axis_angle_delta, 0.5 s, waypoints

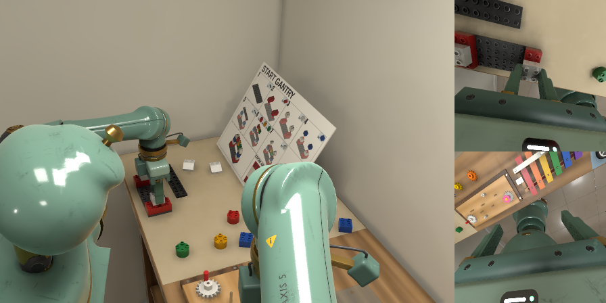R 403 -83 319, 0 0 -100, 0 -100 0, 110. L 234 557 55, 0 0 -100, 28 -96 0, 30. Base. Camera 304 -441 821, 9 84 -54, 99 -10 1

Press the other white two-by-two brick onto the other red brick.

right position: 0.0 0.0 0.0
left position: 0.1 0.0 -0.4; rotation: 0.05 -0.11 0.99 0.7; gripper: 2.0
base: 0.0 0.0 0.0
